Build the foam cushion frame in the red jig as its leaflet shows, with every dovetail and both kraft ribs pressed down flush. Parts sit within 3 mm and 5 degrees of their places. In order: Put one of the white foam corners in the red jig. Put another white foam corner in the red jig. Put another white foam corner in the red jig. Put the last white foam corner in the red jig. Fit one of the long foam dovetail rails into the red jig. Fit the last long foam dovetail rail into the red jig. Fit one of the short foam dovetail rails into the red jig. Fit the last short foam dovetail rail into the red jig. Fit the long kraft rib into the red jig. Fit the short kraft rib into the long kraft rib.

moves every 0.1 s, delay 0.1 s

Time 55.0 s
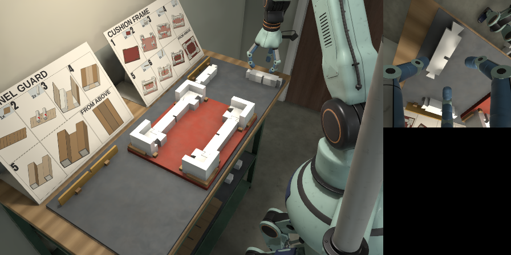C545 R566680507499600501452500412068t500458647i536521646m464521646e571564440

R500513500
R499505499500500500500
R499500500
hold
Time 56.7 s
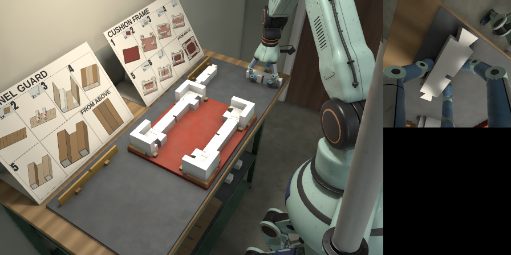C545 R566692508500600501453501412050t500466646i528517647m473516647e570569445

Rt500502500i497498499m502498499
R500498500t500504499i494496498m504497498
R500490500
R498480498t500504499i496497499
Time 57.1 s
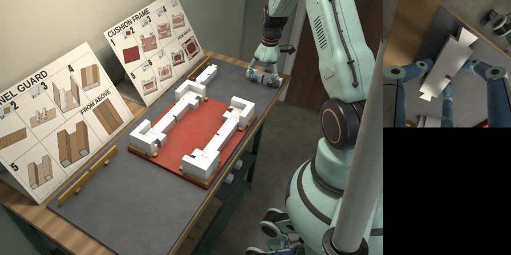C545 R566690508500600501453501412046t500466646i525515645m476515646e570568445

R489466490i499498500m501497499
R478456480500501500500
R465459468t500504499i501498500m501496499
R455469458
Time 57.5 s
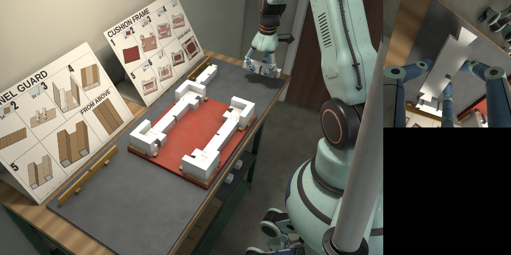C545 R557674499500600502452501412045t500466646i525515646m475515646e568557432

R451483454499501500500
R450494453
R450500453499501500500
R449501453499501500500i498499499m503498499
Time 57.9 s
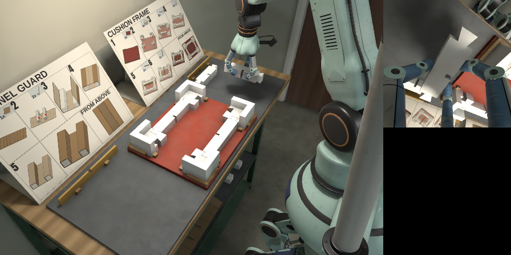C545 R535669479500600502450502413045t500466646i525514645m475515646e562551418

R451501455499501500500
R454502458
R465509467499501501500
R478517479
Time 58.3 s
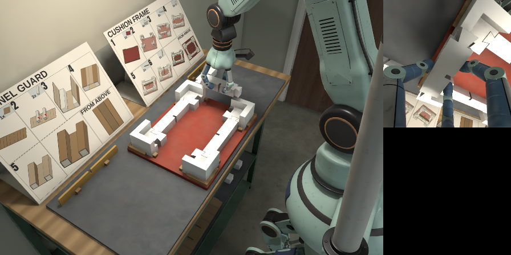C545 R516671462500600502449502414044t500467646i524515645m477515645e556550411

R490522491
R496522498
R500514500
hold
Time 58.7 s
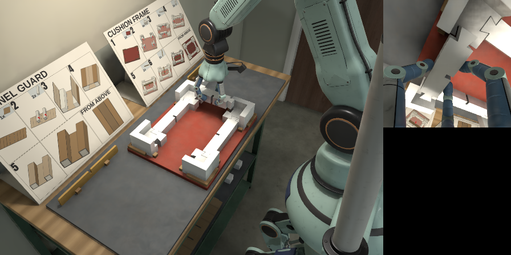C545 R513679460500600501449501414044t500467646i524515645m477515645e552553414

hold
hold
R499502500501501499500
R499505501502501498500
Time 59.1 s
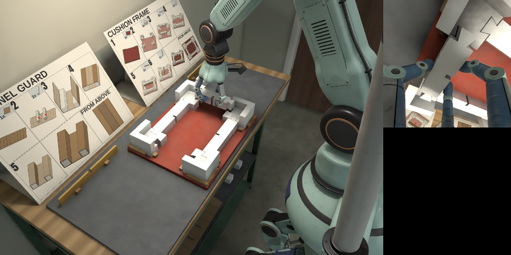C545 R514679460500600501448501414044t500467646i524515645m477515645e552553414

R499505501
R499504500
R500504500
R501505500
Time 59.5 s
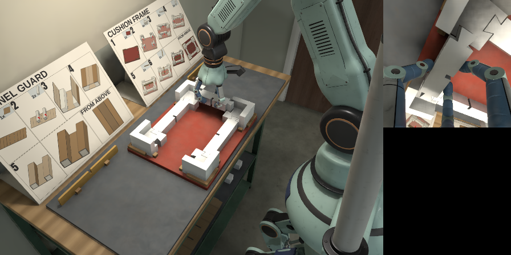C545 R513682460501600503448503414044t500467646i524515645m477515645e550554415

hold
R500501500
hold
hold
R500505500
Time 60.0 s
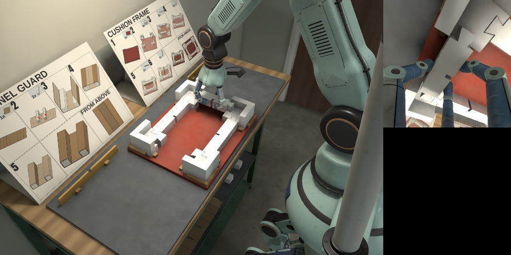C545 R513682460501600503448503414044t500467646i524515645m477515645e550555415

R500510500500500499500
R500512500
R499512500
R500510500
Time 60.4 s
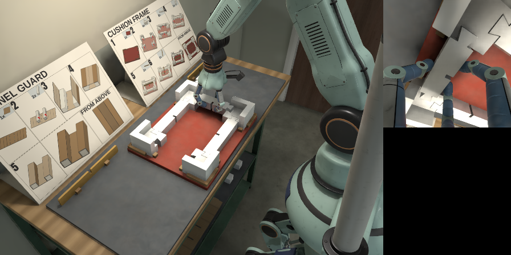C545 R513687460502600502448503414044t500467646i524515645m477515645e548557417

R500507500
Ri499497500m501497500
R500501500
hold
hold
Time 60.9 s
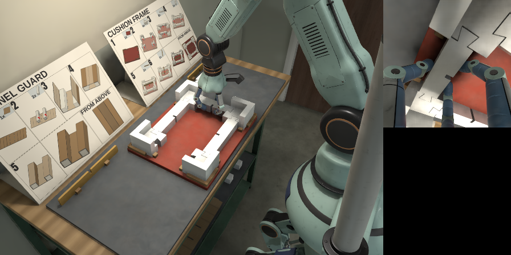C545 R513689460502600503448503414044t500467646i524515645m477515646e547558418

Rt500502500i500499500m500499500
R500502500t500501500i500500499m500500499
Rt500498500i502501500m498501500
R500500500t500496500i504502500m496502500
R500492500t500490500i511505501m488506501
R500482500i511505501m488505501
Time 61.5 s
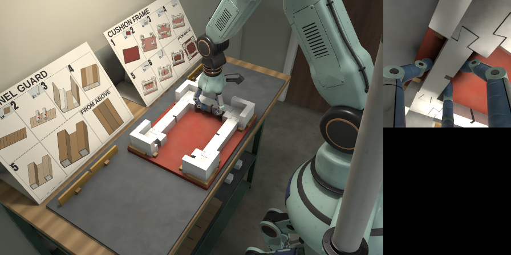C545 R513688460502600503448503414053t500462646i527517645m473518646e547558418

R500468500t500496500
R500459501i504502501
R500461501
R500469503500501500500
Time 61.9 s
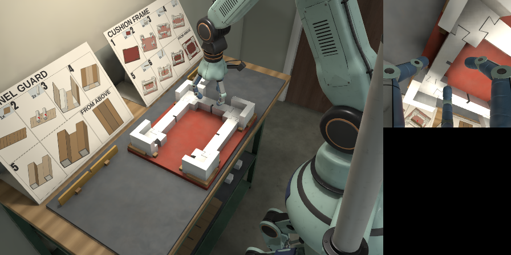C545 R513672460502600503448504415068t500458646i536521646m465521646e554551411

R499482514500504500500i501500500
R499493527499508500500
R498500543499512501500
R497501556499516501500
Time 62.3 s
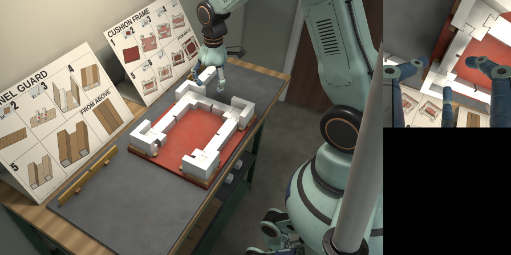C545 R513667471501600502439502421068t500458646i536521646m464521646e554553415

R498501563500518501500
R498501565500519501500
R497500563500518501500
R498502557500516501500
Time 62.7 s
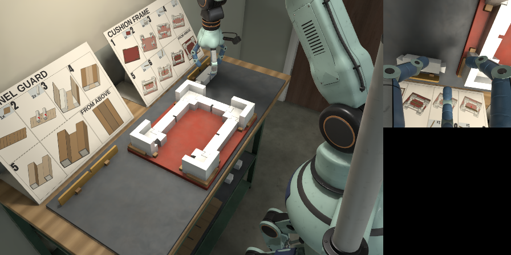C545 R512667499501600500419501441068t500458646i537521646m464521646e550565432

R499507542501512501500
R499513527501508501500
R499525513501504501500
R500536504
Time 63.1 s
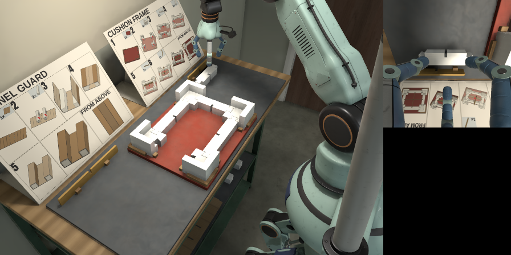C545 R512674512500600500412500452068t500458646i537521646m464521646e549576442

R499534500
R500524499501500500500
R500511499
R500504500
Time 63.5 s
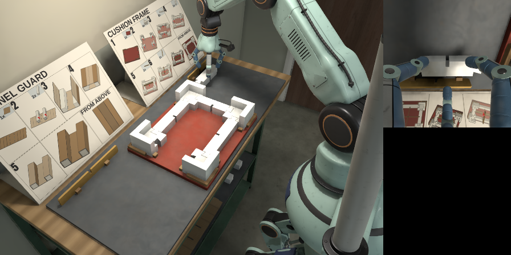C545 R512684512500600501412500452068t500458646i537521646m464521646e547580444

hold
R500500500
R500500500t500505500i496497500m504497500
R500506500
R501512500t500505500
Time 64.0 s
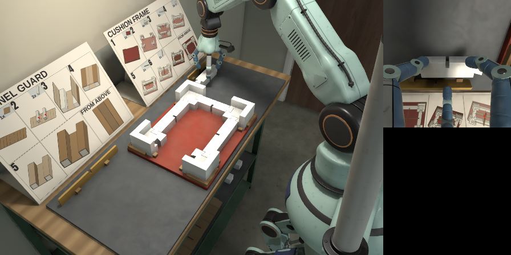C545 R512685512499600501412500452065t500460646i535520646m466520646e547581445

R500515500t500505500i496498500m504498500
R500514500t500505500i496498500m504498500
R500510499t500505500i496498500m504498500
R500505499t500505500i496498500m504498500
